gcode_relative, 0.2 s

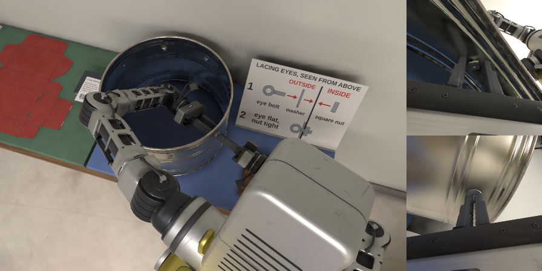R 345 250 204, -1 100 0, -56 0 83, 6. L 347 287 206, 1 -100 -1, -82 -1 58, 29. Base. Camera -7 46 1117, 32 25 -91, 64 -77 1

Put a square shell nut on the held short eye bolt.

T1 G91 G1 X0.0 Y-0.1 Z-1.0 A0.3 B-25.1 C-0.1 S0.3
T2 G91 G1 X0.3 Y0.1 Z0.5 A0.2 B24.8 C0.4 S29.1
